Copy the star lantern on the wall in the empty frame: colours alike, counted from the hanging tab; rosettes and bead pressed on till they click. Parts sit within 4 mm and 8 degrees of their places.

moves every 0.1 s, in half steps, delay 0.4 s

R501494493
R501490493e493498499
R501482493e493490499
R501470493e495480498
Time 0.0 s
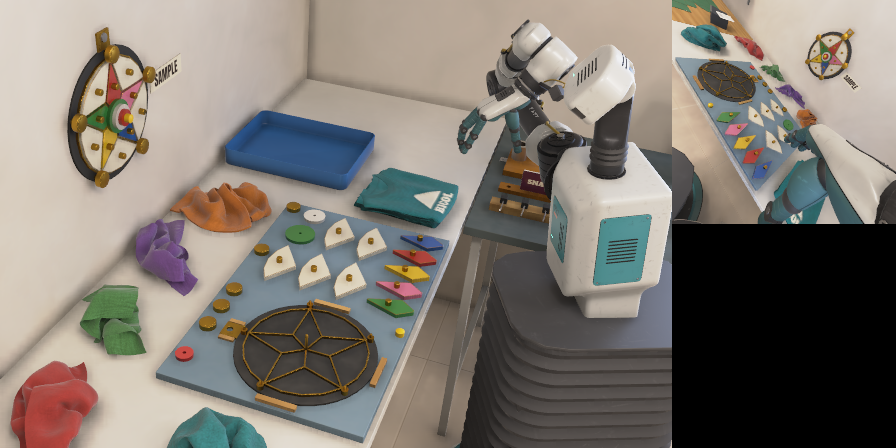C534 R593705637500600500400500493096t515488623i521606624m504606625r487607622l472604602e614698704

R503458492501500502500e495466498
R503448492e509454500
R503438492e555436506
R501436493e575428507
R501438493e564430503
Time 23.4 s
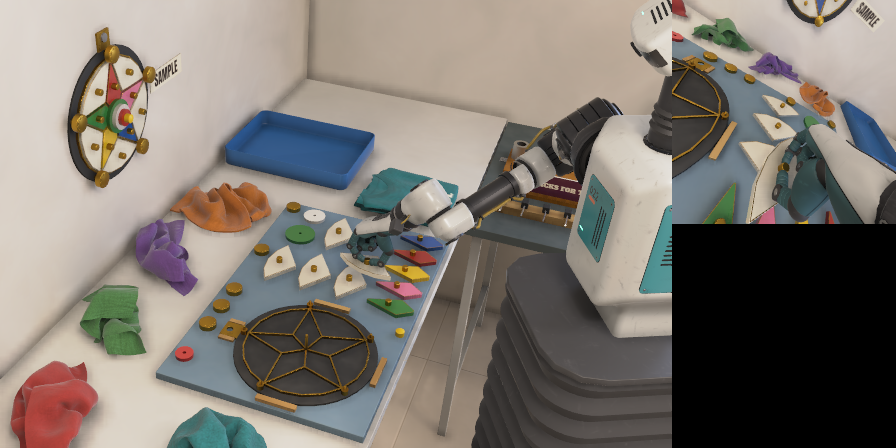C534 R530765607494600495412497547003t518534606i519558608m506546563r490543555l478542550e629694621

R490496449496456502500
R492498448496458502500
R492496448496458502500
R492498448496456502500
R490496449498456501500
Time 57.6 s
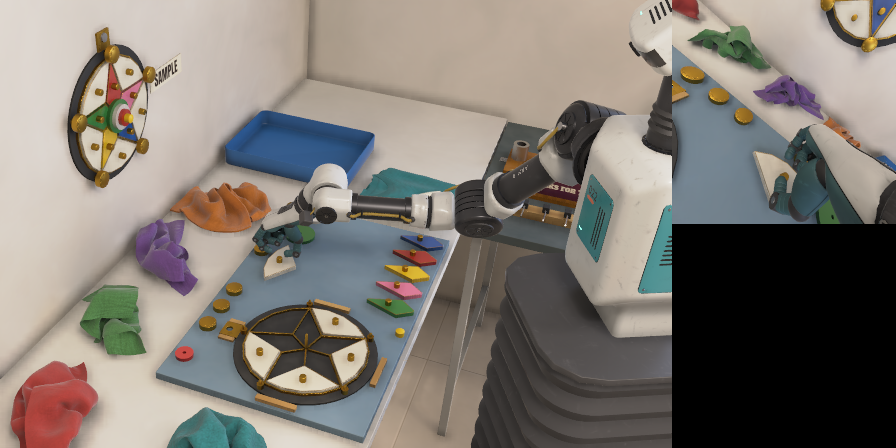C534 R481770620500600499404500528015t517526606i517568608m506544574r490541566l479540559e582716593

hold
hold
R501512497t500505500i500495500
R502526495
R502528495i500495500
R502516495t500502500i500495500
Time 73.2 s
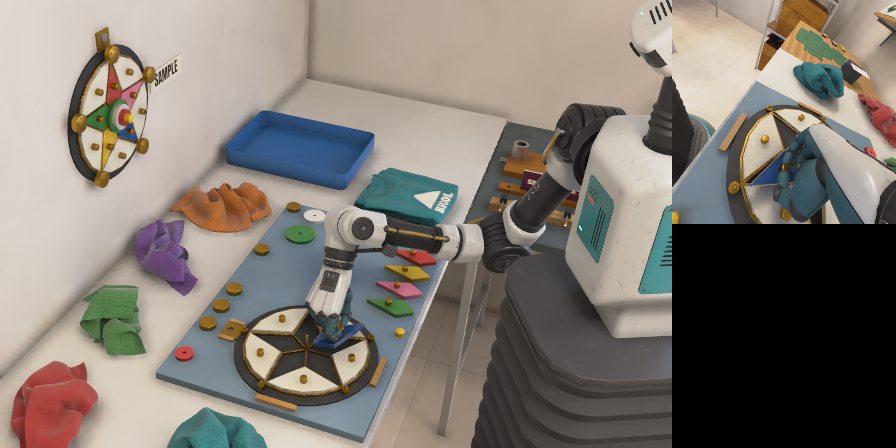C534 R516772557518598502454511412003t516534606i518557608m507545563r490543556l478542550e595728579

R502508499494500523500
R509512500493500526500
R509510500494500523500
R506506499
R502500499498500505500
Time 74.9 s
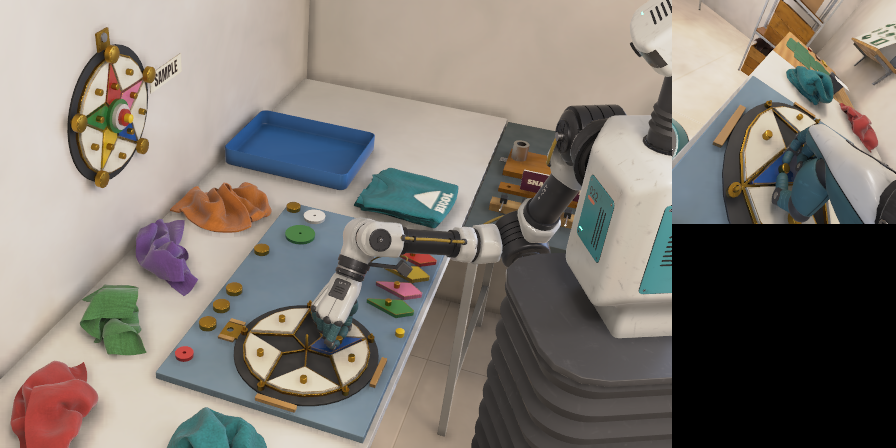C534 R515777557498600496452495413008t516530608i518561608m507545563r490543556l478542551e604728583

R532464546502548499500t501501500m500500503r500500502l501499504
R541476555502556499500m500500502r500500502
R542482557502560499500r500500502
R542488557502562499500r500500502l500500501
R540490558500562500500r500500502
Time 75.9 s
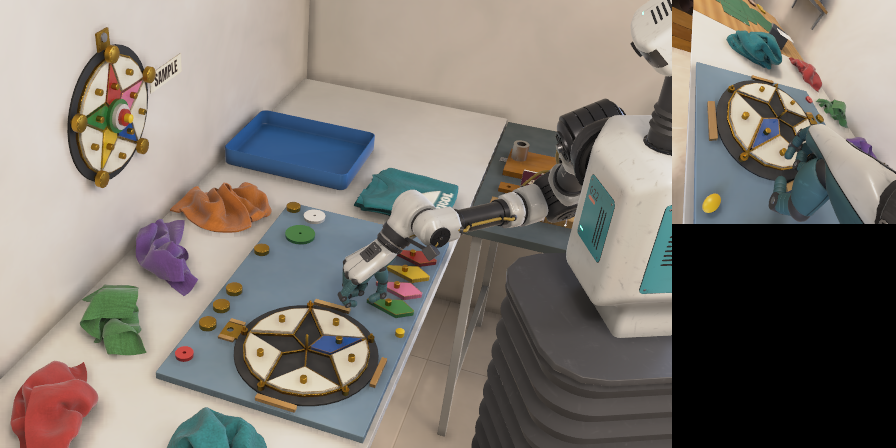C534 R528766576497600499408496460015t517526607i517568608m506543574r490540565l479539559e626713606

R539504559501562497500
R540508561501562497500
R540512561501562497500
R538516557501558497500
R533518548502550499500
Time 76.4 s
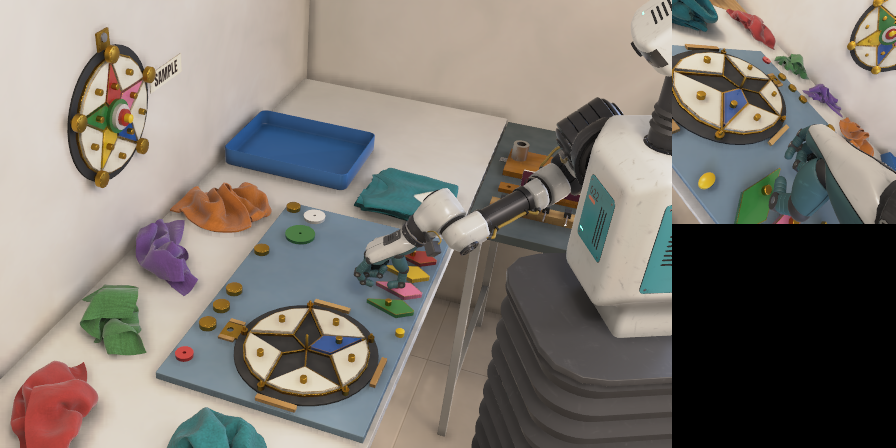C534 R537766590498600499401498510015t517526607i517568608m506543574r490540566l479539560e636701614

R524522535502538499500
R515524521502526499500
R505518511501514497500
hold
hold
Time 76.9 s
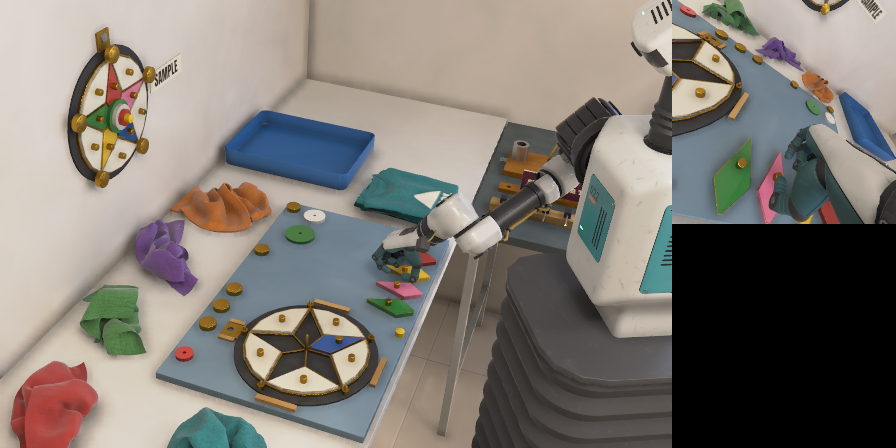C534 R547770604499600500416500554015t517526607i517568608m506544574r490540566l479539560e640695617

R499498498500500500500
hold
hold
R498498496
hold
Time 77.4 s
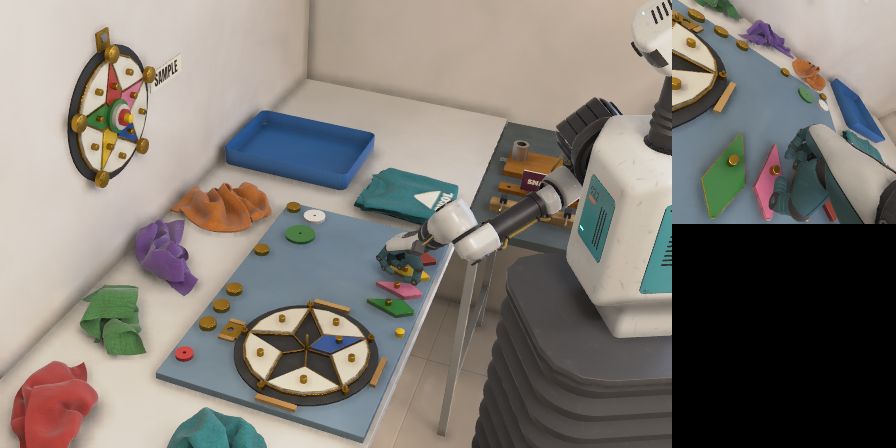C534 R548773607500600500421500561015t517526607i517568608m506544574r490540566l479539560e642700613

R496508497t500505500i500495500
R497522495
R497530495501498502500i501495500
R499524494i501495500
R498514496t500501500i501495500
Rt500502500i500495500
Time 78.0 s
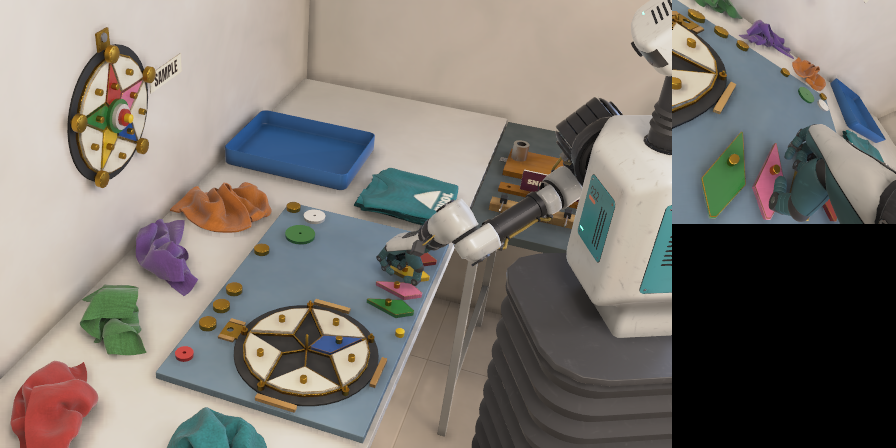C534 R548774607500600500421500561014t517527607i517567608m506543574r490540566l479539560e642701612

Rt500503500i500495500
Rt500504500i500499500
Rt500500499i500498499
Rt501503497i501496497m500500499r500500498l500501499
R499496498t501506496i502492496m500500497r500500497l501500497
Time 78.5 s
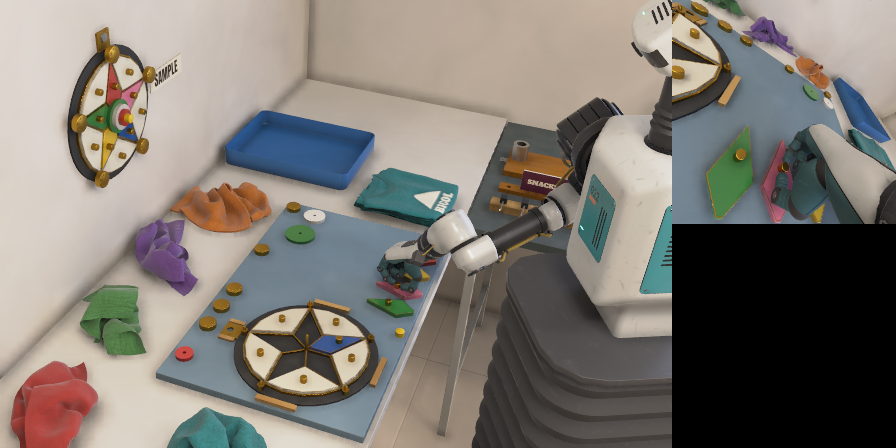C534 R548779606499600500420499560005t517531607i518559608m506543574r490540566l479539560e644707606

R496486497500502500500t501508496l501500497
R487472497500506500500t500506497m500500497r500500497l501500497
R473458496501512502500t500504499i500495498m500500497r500500497
R455450496502522504500t500502499i500496498m500500497l500500498
R438452493503532505500m500500497r500500497l500500498
R428460487504538504500m500500497l500501498
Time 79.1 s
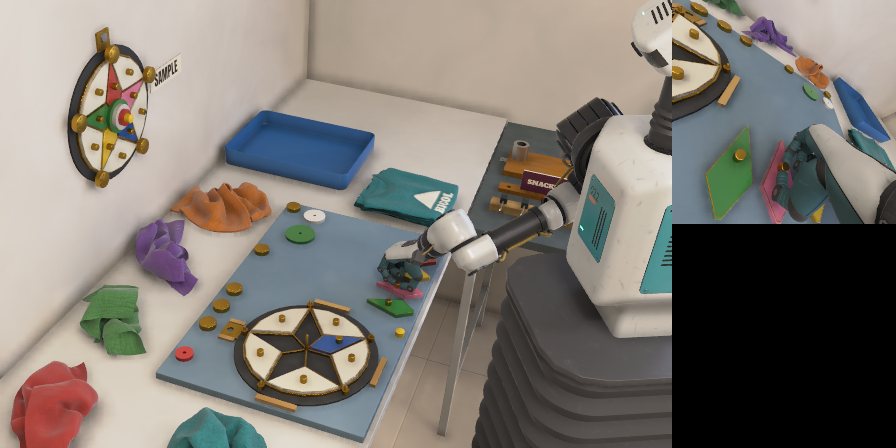C534 R548778606499600500420499561002t518533606i519557608m506544571r490540563l479539557e644706607

R428468482505540506500t500503498i500495498m500500497
R432476476505540506500m500501498r499501499l500501499
R435480474507540505500m500501498r499501499l500501499
R438484471506540504500i501495497r500501499
R441488467506540504500t500502499i501496498r500501498l500501499
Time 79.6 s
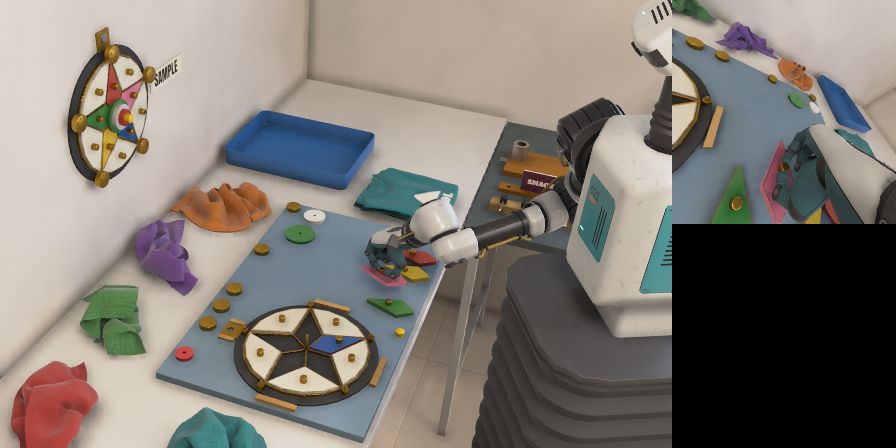C534 R537768605496600502434496575002t518534606i519557608m506544567r491540559l479540554e635715600

R443490462506540504500r500501499
R447492457509540504500
R450494454509540504500
R454498449508540503500
R457500446508540503500
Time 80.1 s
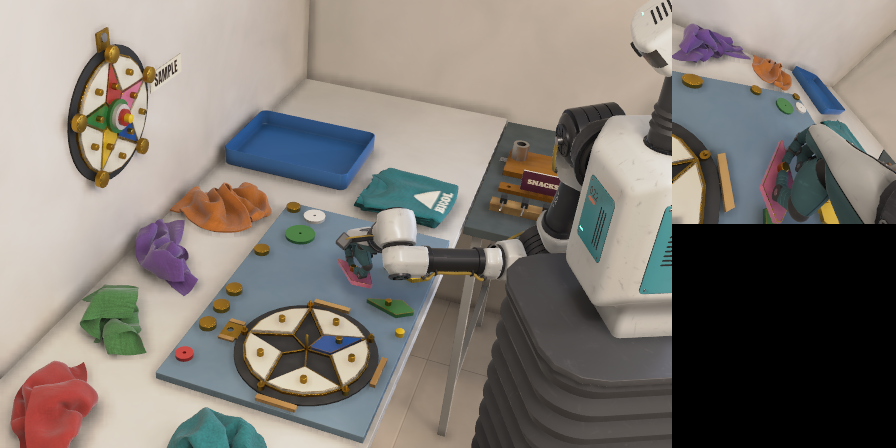C534 R521764599493599508463490592002t518534606i518557608m506545564r490541557l478541552e614732574

R461502441508540503500
R464504438508538503500t501503498i501495497r500501500
R467508434507538501500t500504498i501494497r500501499
R471512434507536501500t500505497i501493496l500500499
R479516441506532499500t500506497i501492496m500500499
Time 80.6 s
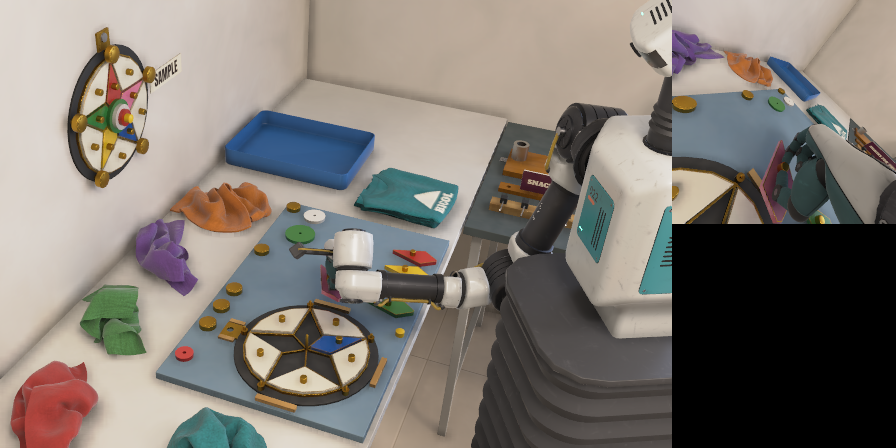C534 R510763589495599516496484599003t518534606i519557608m506545564r490542557l478542552e593732553

R486518455504524500500t501507496i502492495
R494518470503516501500i502491495
R498514483t500506497i501492496
R501506493500502500500t500503498i500495497
Rt500502499i501496498
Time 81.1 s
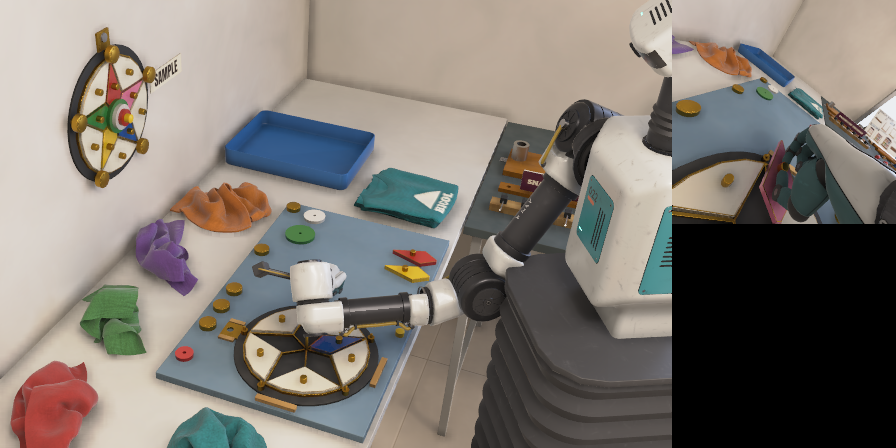C534 R502766574500597524526477594002t518534606i518557608m506545563r490543556l478542551e576725539

Rm500500501l501500501
Rr500500501
R501498497
R503510496
R504520494
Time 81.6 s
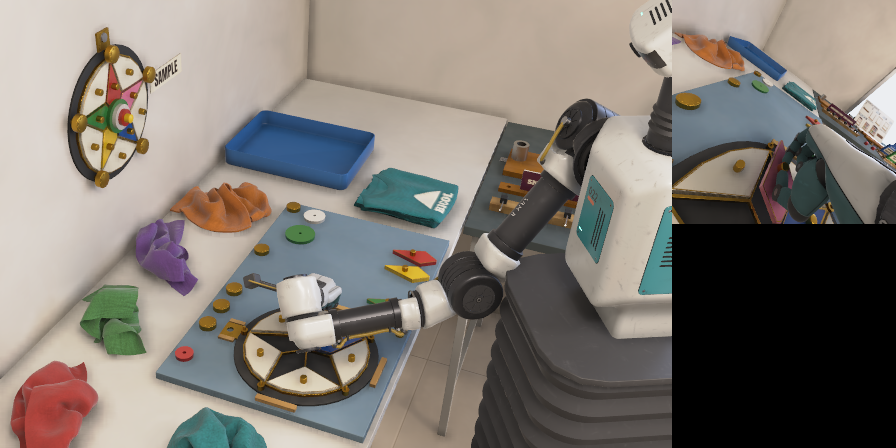C534 R501770570502597525533476591002t518534606i518557608m506545563r490543556l478542551e572722537

R504522494
R503514492499498503500
R503508487496498502500
R504504485491500500500
R502504490482500500500
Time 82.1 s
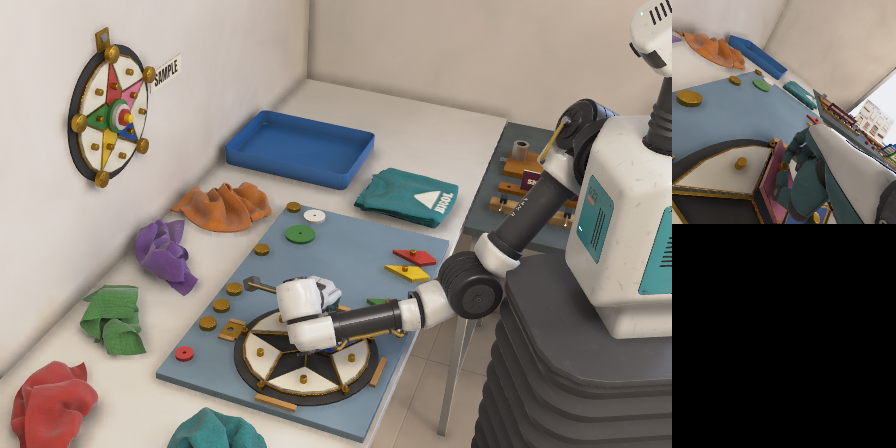C534 R501772570502597525533476591003t518534606i519557608m506545564r490543557l479542552e571722537

R500508500476500501500
R502512504474500502500t500503499i500494497
R502510504476500501500t500504498i501493496r500500499
R503504501t500505498i501492496m500500499l500500499
Rt500504498i501493496
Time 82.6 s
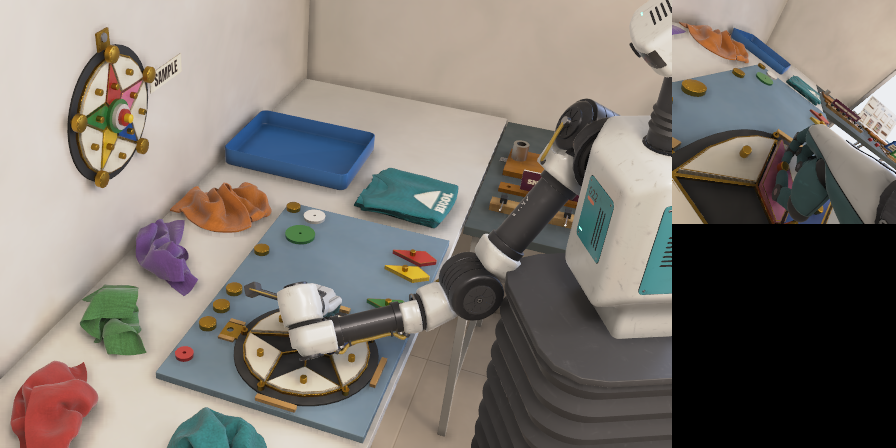C534 R501775567501598519532481593003t518534606i519558608m506545564r490543557l479542552e572722536

R502498499t500502499i501495497
Rt500503499i501494497
hold
Rt500502499i501497498
R502496499t500500499i500499500
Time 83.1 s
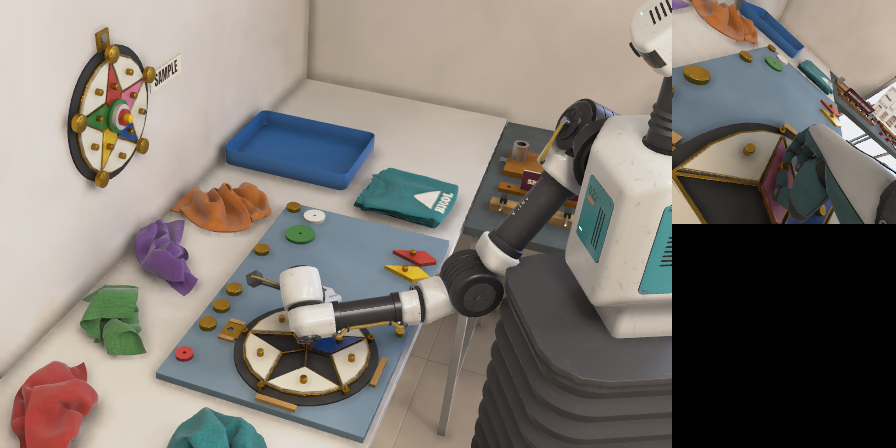C534 R501777568501600504532496595002t518534606i518557608m506545563r490543556l478542551e573723540

R502494499500500500500t500498500i500502500
Rt500495501i499504500
R502488499t500491500i499510499m500499503r500499502l500499501
R504478498t499493500m500500506r500499504l501497503
R505462506t499497500m500500506l500498505
R509450522m500500506r500499506l500499503
R519448555500498500500t500501500i500500501m500499505l500500502
R533458591m500500504r500499505l501500502
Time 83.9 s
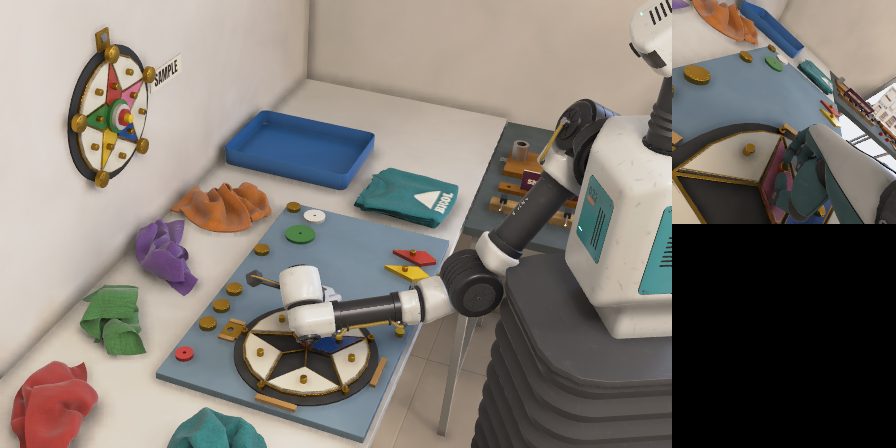C534 R501777568501600504532496595010t518528607i518563608m506544563r490542557l478541551e573723540

R545470616498496501500r500500502
R556478624498496501500r500500502l500500502
R566484621497496499500m500500501l500500502
R573488618499496498500
R580492610500496500500l500500502
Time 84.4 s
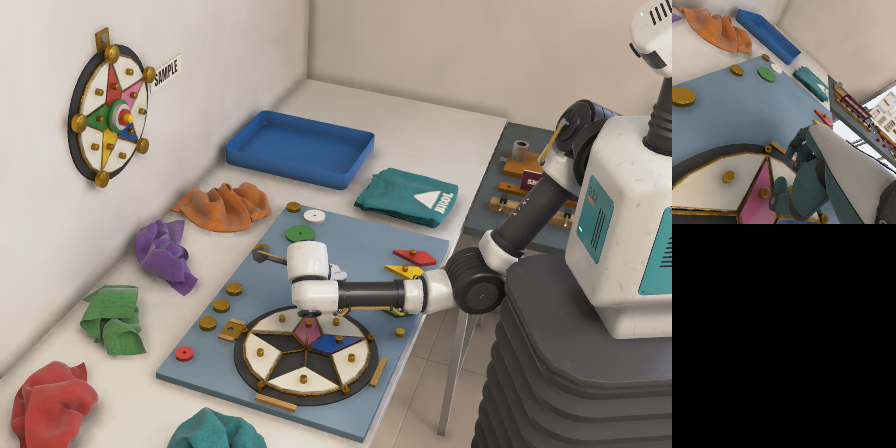C534 R504767577501600504532496595015t517525606i517568608m506543573r490540564l478539556e576726547

R587496602498496501500l500500501
R595500595498496501500
R602504592
R605508584499496498500
R603510571499496498500
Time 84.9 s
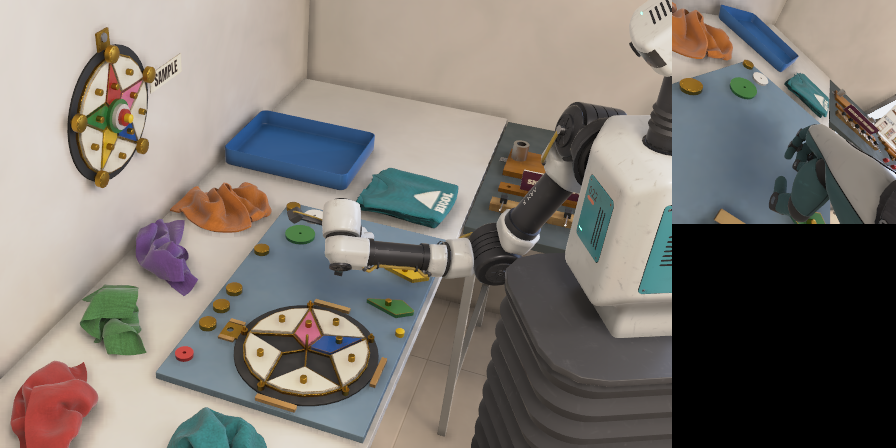C534 R519765607500600502528498596015t517526606i517568608m506544574r490540566l479539559e592728574

R599514558497496499500
R591520546
R573524535
R549526522
R525520510499498498500
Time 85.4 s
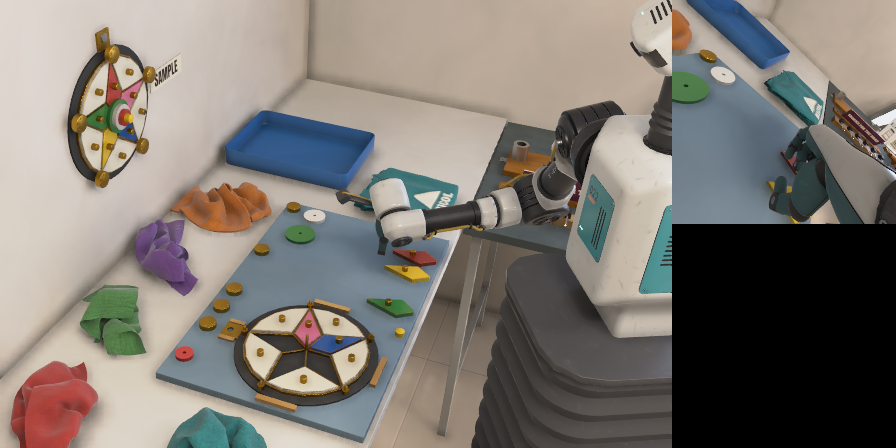C534 R543767629500600501525499597015t517526606i517568608m506544574r490540566l478539560e618713607

R510512502
hold
hold
hold
hold
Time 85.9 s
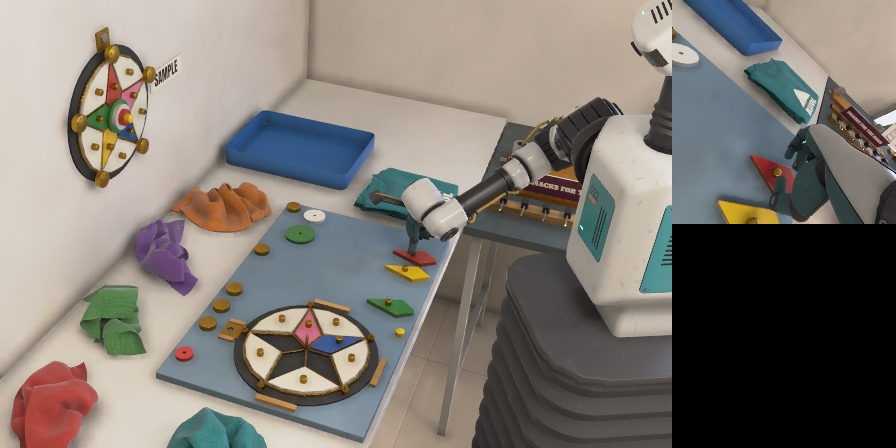C534 R559773637500600500524500597015t517526606i517568608m506544574r490540566l478539560e627692622

hold
hold
R497498499
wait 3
R500512496501500502500t500505500i500495500
R500526496
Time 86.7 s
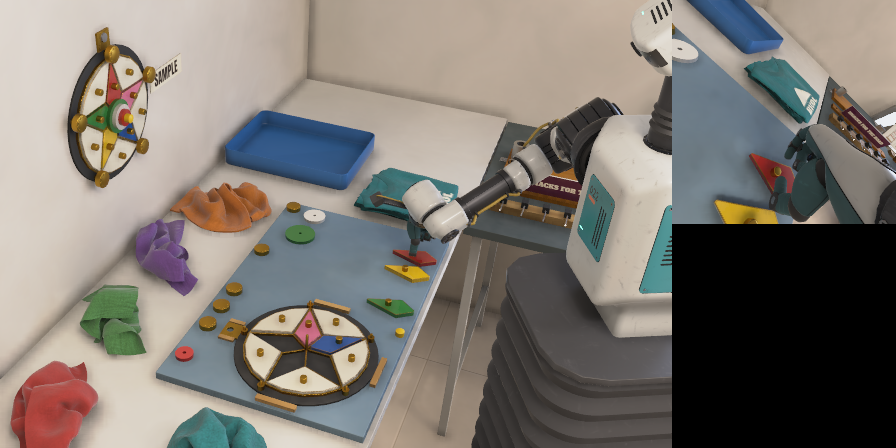C534 R559773637500600500523500597015t517526606i517568608m506544574r490540566l478539560e628693622

R501530493i500494500
R500520496i501494500
Ri501494500
R497502499t501502500i501494500
Rt500503500i500495500
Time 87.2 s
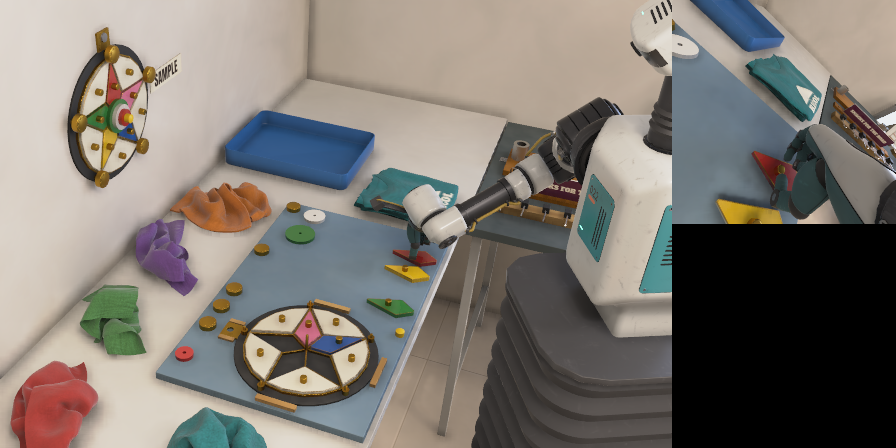C534 R559777637500600500523500597009t517530606i518564608m506544574r490540566l478539560e629698619

Rt500501500i500499500
Rt500502498i500497498m500500499r500500499l500500499
R498498496t501506497i501495497m500500497r500500497l501500497
R498490496t501508496i501492496
R494480492t501507497m500500497r500500497l501501497
R481466480501502502500t501508497i502491496m500500497r499500497l501500497
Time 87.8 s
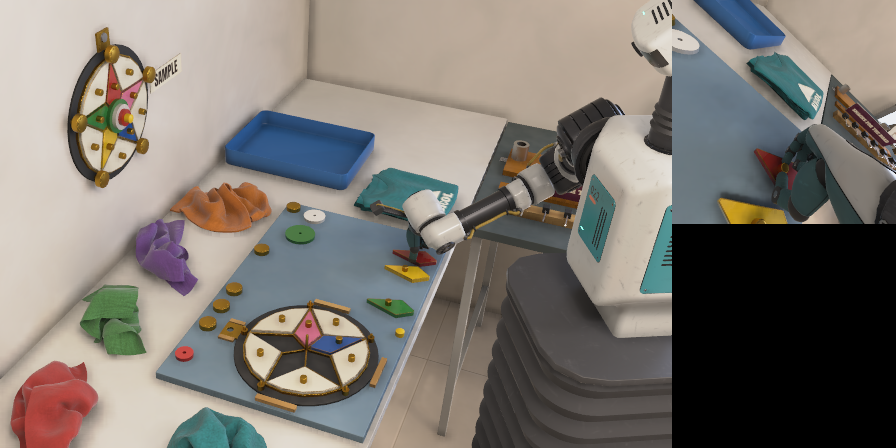C534 R559779637500600500523500597004t517532607i518557608m506544574r490540566l478539560e630702615

R467456465m500500497l500500498
R444452443502500504500m500500497r500500497l500500498
R429456426503500505500t501508496i501491495m500500497l500500498
R419464415503500505500m500500497r500501497l500501498
R415472411504500504500
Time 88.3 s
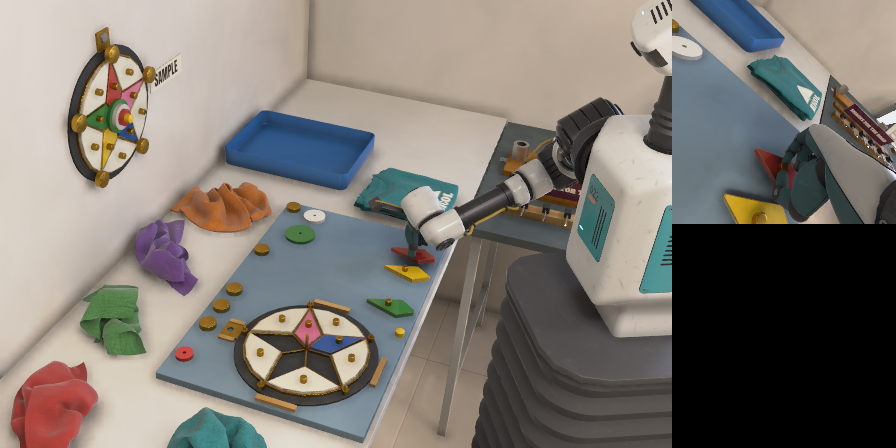C534 R557775635499600500524500597002t518533606i519557608m506544569r490540562l479539555e629700617

R414478409504500504500m500500497r500501498l500501499
R414482409504500504500
R414486409504500507500
R414488409504500507500m500501499r499501499l500501499
R414492409504500507500
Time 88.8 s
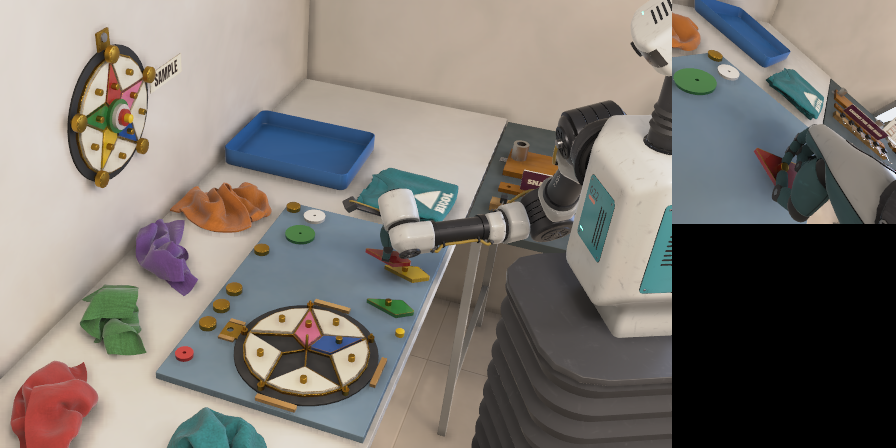C534 R540766617495600502524499597002t518533607i518557608m506544565r490541558l479540552e619720598

R415494411505500506500
R415496411504500507500
R415498411504500507500
R416500410504502507500
R416504408504502507500
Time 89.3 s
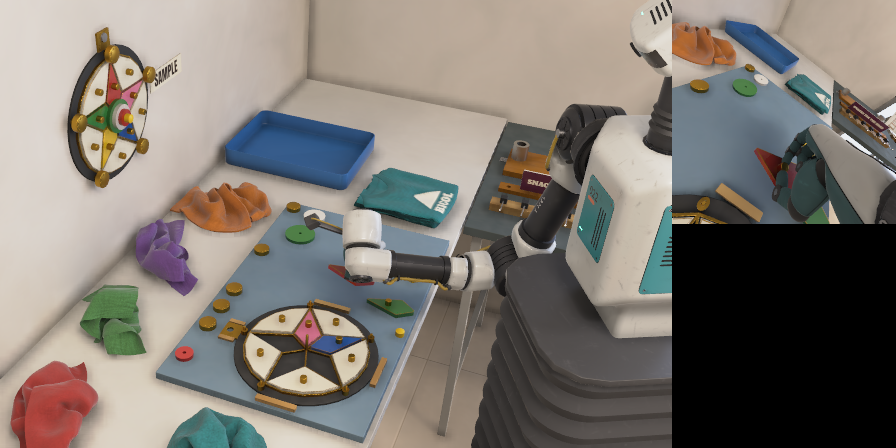C534 R519764595490599505524497597002t518533607i518557608m506545563r490542557l478542551e599732566

R416506410504500507500
R418510414504500507500
R430514423
R443518437503500505500
R465520457
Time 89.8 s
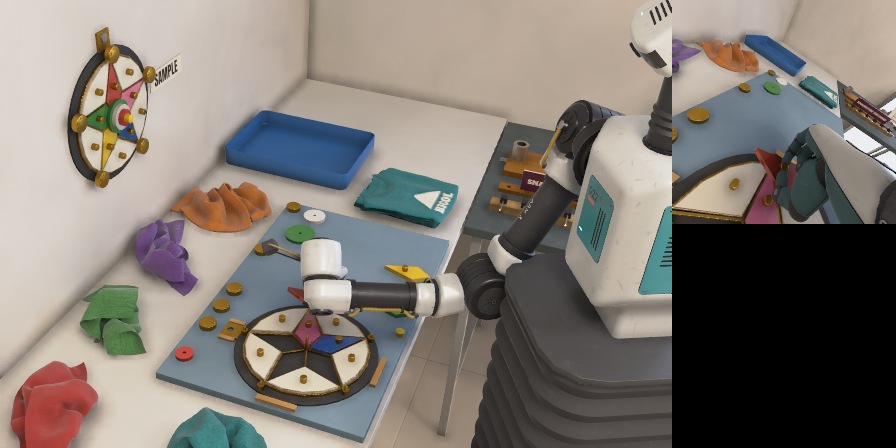C534 R498764574486599509525495597003t518533607i518557608m506545563r490542557l478542551e581728544

R481518476
R493510490
hold
hold
R504496498498500501500
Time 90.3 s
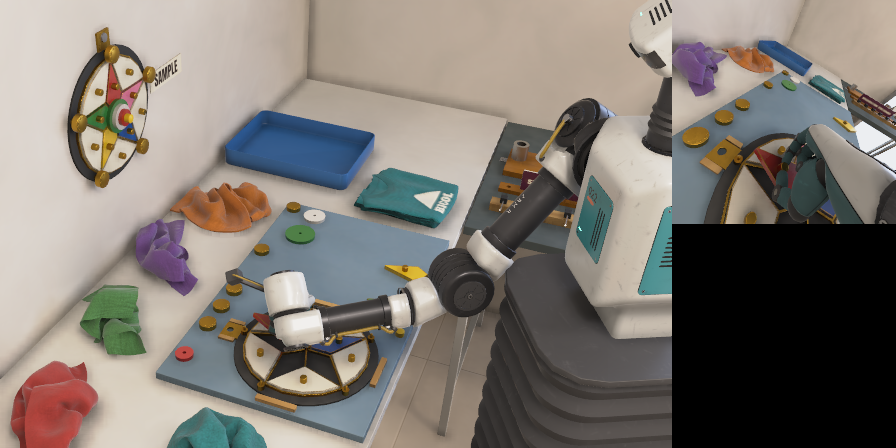C534 R484769559482598511526493596003t518533607i518557608m506545563r490542557l478542551e566717533

R504496498
hold
hold
hold
hold
R504496500
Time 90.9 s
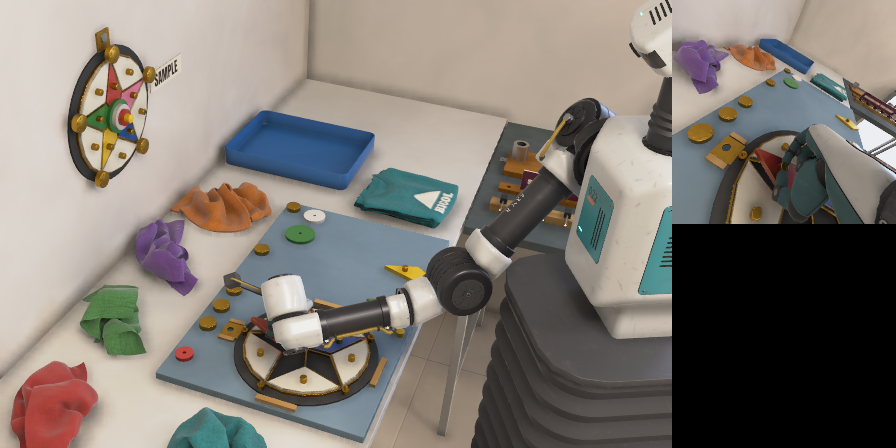C534 R483770558482598510526495597003t518533607i518557608m506545563r490542557l478542551e565716533

hold
hold
R502496499
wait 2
R504508498502496499500
R505518497504494498500
R507522496504494498500t500507496i502490494r500501499
R506514495
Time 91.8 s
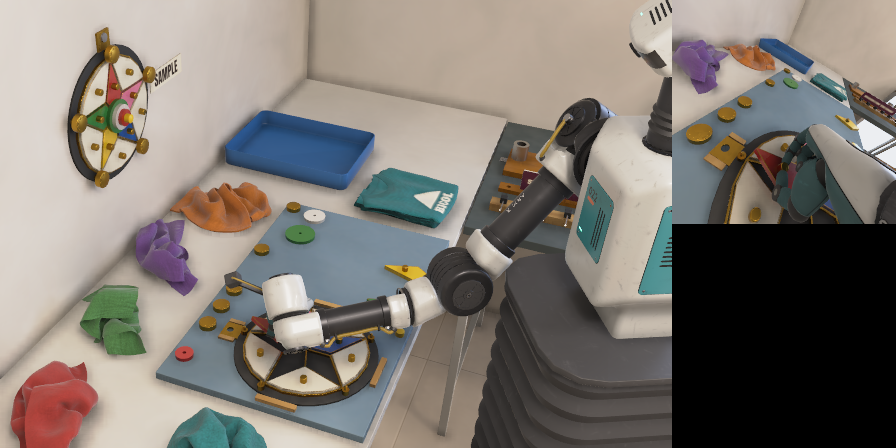C534 R483770558482598510526495597003t518533607i518557608m506545563r490542557l478542551e566717533

R512508494498498496500
R514504493496500493500
R509504495495500485500
R500506500493500477500
R496510500492500475500t500506497i502492495
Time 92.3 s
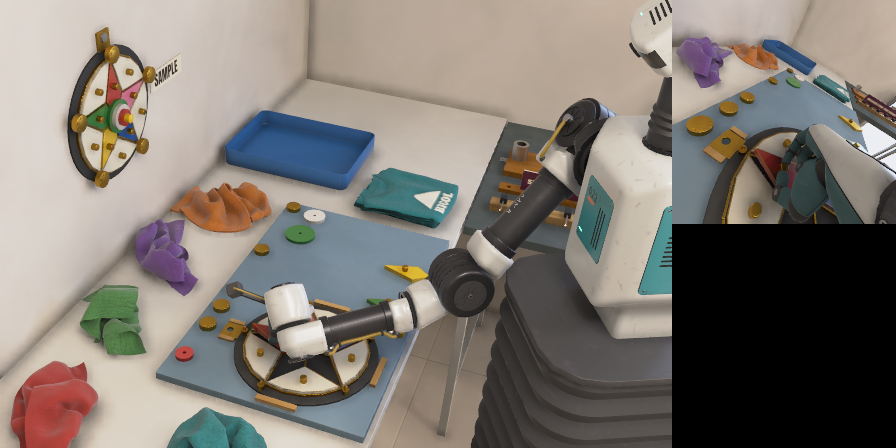C534 R484774558483598512522493597003t517533607i518557608m506545563r490543556l478542551e566717533

R496508500491500478500t500505497
Rt499502499i501495497
R502498499497500495500m500500501
Rr500500501
Rl501500501
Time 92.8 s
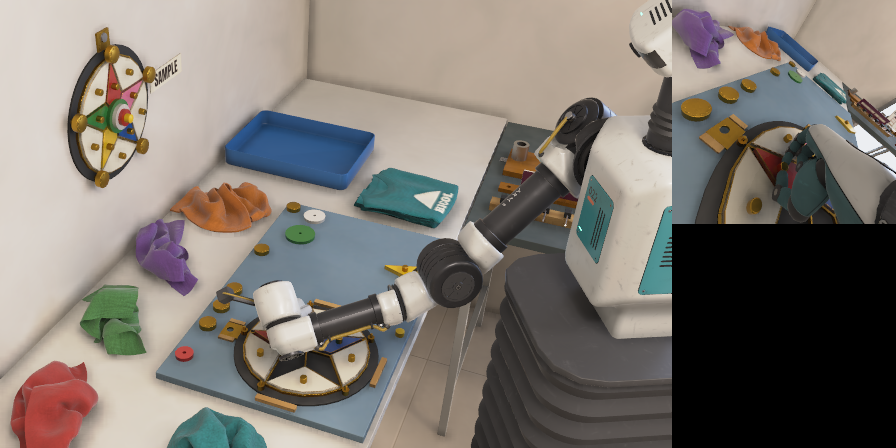C534 R485777557498600506521494598002t518534606i519557608m506545563r490543556l478542551e561713533

hold
Rt500501499i501497498
R502496499t501500500i500499500r500500499l500500499
R502494499t500498500i500502500
R502492499t500495502i500504500
R502486499t499491500i499511499m500499502r500499502l500499501
R502478499t499492500m500499506r500499504l501497503
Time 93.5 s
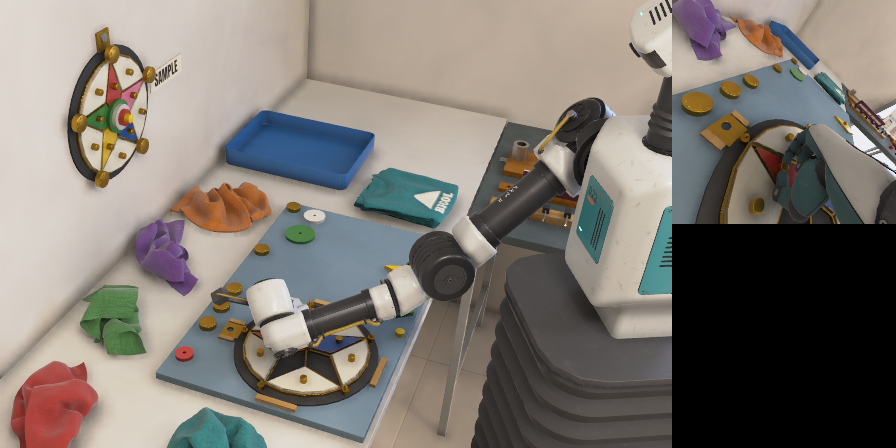C534 R485777557502600504521495598003t517533606i519557608m506545564r490543557l479542552e557709534

R509464504t500497499i499506500m500499507l501498505
R522450516t500501499m500500506r500499506
R542448535500496500500m500500505r500499505l500500502
R564458555500494500500i500499500r500499505l500500502
R581472571498494501500r500500502
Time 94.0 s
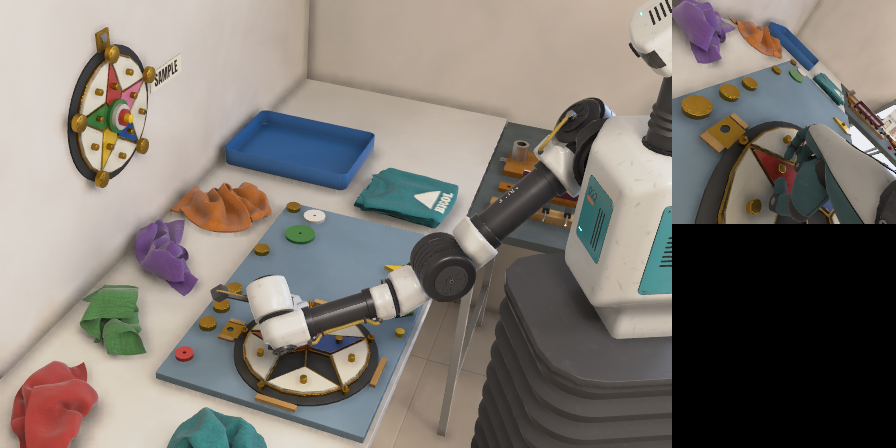C534 R485775557502600504521496598017t517524607i518568608m506544568r490542559l479539553e558710534

R593480583498494501500r500500501l500500502
R599486589498494501500
R602490592500492500500l500500502
R602492592499492498500
R603496593499492498500l501500501
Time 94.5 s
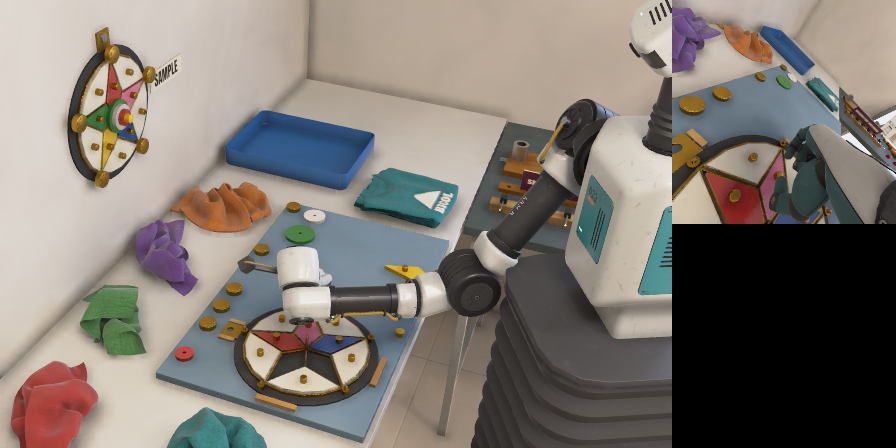C534 R498766569501600503518497598015t517526606i517568608m506544574r490540565l478539557e571722539

R602498592497492499500
R602502592498492501500
R602506592498492501500
R601512593500492500500
R596516588499494498500
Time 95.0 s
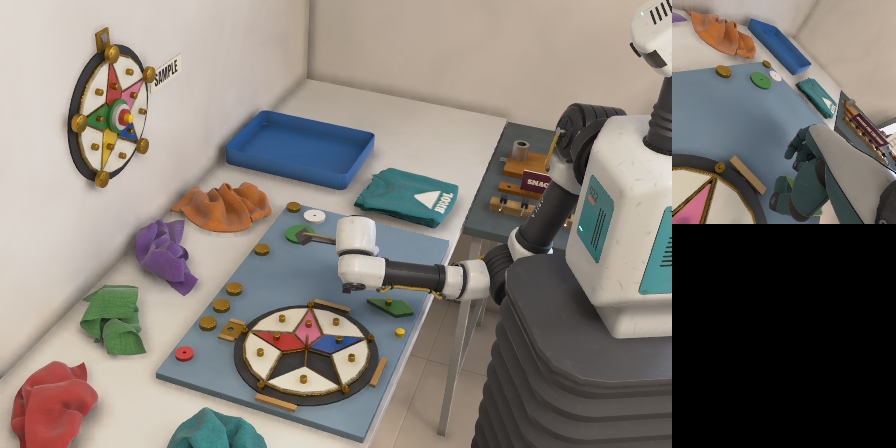C534 R522765592501600502511498599015t517526606i517568608m506544574r490540566l479539559e595732559

R584520574499494498500
R566524556497496499500
R543526536
R522522520500498500500
R505514506
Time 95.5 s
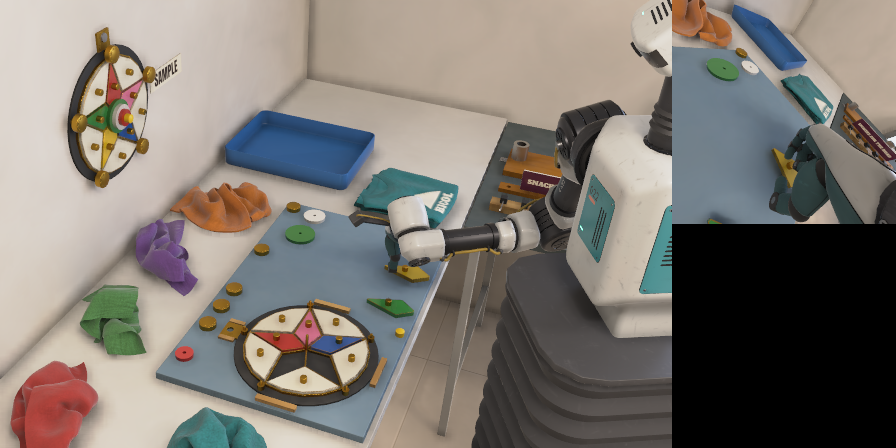C534 R546768614500600500505500600015t517526606i517568608m506544574r490540566l479539559e623723593

R500504500
hold
hold
hold
hold
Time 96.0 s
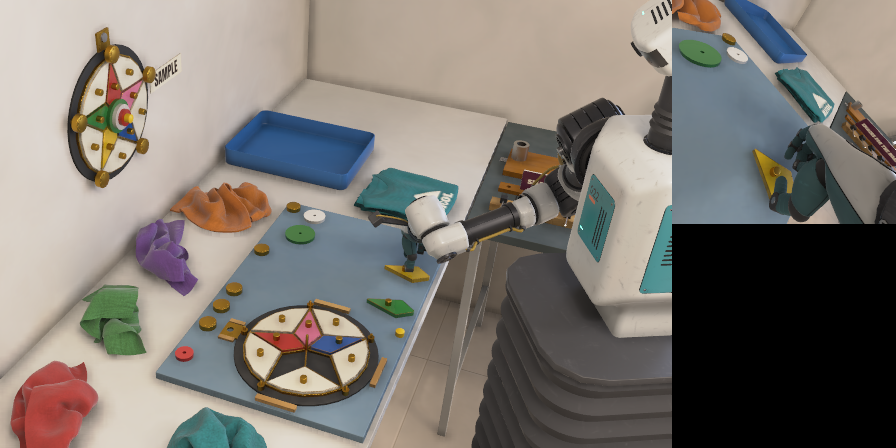C534 R554773621500600500503500600015t517526606i517568608m506544574r490540566l479539559e632710607

hold
R496498497
hold
R496498497
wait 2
R498500496t500501501i500499500
R500514496501500502500t501505500i501495500
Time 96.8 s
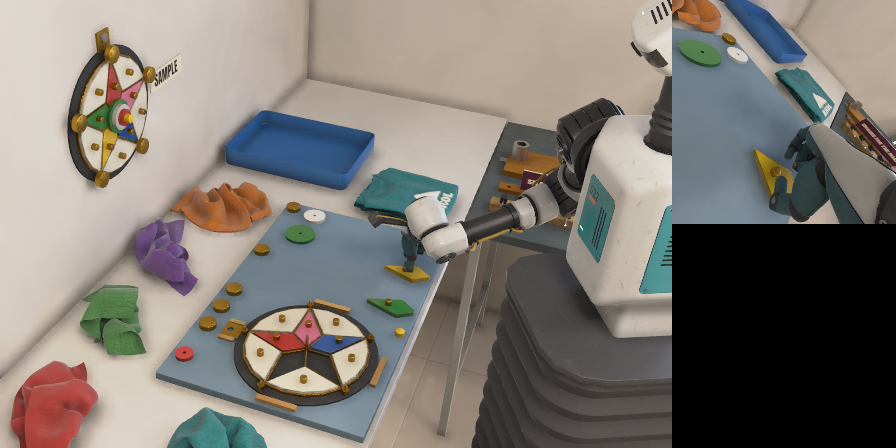C534 R554773622500600500503500600015t517526606i517568608m506544574r490540566l479539559e632711607

R500528496
R500528496i500495500
R498518496t500502500i500495500
R499508498i500495500
R499502498t500502500i501495500
R499500498t500503500i501495500
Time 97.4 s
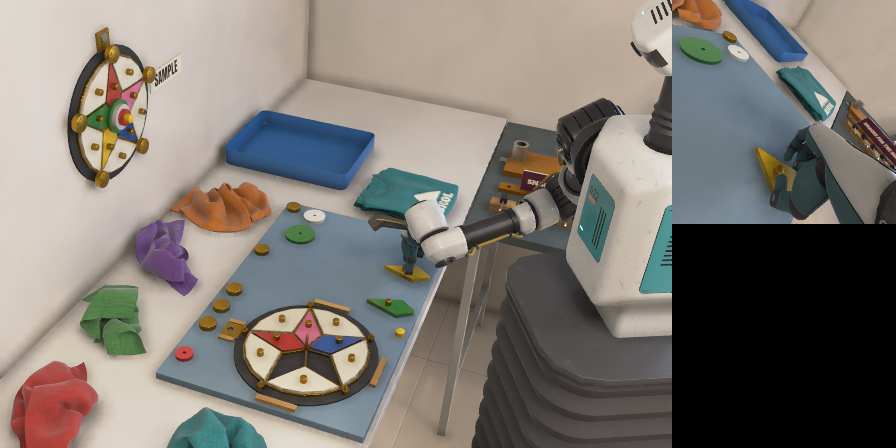C534 R554776621500600500503500600009t518530606i518564608m506544574r490540566l479539559e633713604

Rt500501500i500499500
Rt500502498i500497498
R498500496t501505497i501495497m500500497r500500497l500500498
R497492495500498500500t501508496i502492496
R496480493500496500500t501507497m500500497r500500497l501500497
